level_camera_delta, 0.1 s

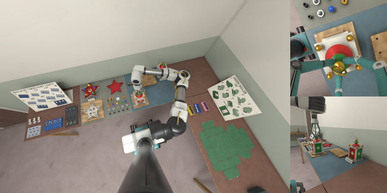R -68 920 394, 0 100 0, 54 0 84, 18, tips 0 -15 199, 15 7 199, -13 8 199. Base. Camera 1141, 0 93 36, 100 0 0

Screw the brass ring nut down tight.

R501500500500570500486t500508498i488496497m508495497 B500500500
